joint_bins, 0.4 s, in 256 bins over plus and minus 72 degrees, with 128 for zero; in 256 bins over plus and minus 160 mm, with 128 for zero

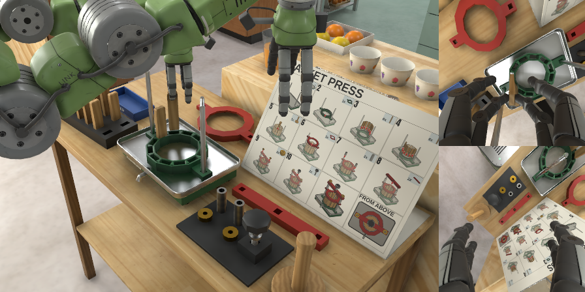R joints 15 21 84 11 113 157 47, 571 -330 344, 0 1 -100, 64 77 1, 126, tips 18 -74 147, 18 74 147, -18 74 147, -18 -74 147. L joints -19 20 61 18 43 -124 120, 590 20 185, 0 0 -100, -53 -85 0, 53, tips 18 34 147, 18 -34 147, -18 -11 148, -18 12 148. Torso joints 746. Base. Camera -6 -782 728, 55 60 -58, 74 -67 1

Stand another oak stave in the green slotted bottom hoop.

128 128 127 128 128 128 128 255 128 128 128 128 128 128 128 128 128 128 128 128 128 128 126 129 126 131 126 107 128 128 128 128 128 128 128 128 128 128 128 128 128 128 128 128
